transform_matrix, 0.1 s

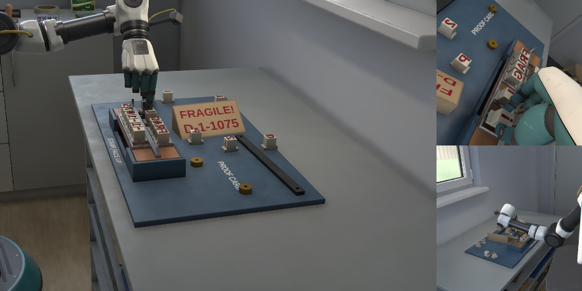R 468 -489 94, 0 0 -100, -18 -98 0, 7, tips 15 30 124, 16 59 125, 7 45 63, -10 42 56, -22 42 51. Base. Camera 1 -1655 548, 45 79 -41, 88 -47 5
matrix: 0.983 -0.182 -0.001 0.468 -0.182 -0.983 0.004 -0.489 -0.002 -0.004 -1.000 0.094; gripper: 0.007; thumb: 0.015 0.030 0.124; index: 0.016 0.059 0.125; middle: 0.007 0.045 0.063; ring: -0.010 0.042 0.056; little: -0.022 0.042 0.051
base: 0.000 0.000 0.000

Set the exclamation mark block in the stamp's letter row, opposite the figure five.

matrix: 0.981 -0.195 -0.006 0.468 -0.195 -0.981 0.004 -0.488 -0.007 -0.002 -1.000 0.092; gripper: 0.000; thumb: 0.017 0.045 0.120; index: 0.018 0.046 0.121; ring: -0.011 0.042 0.056
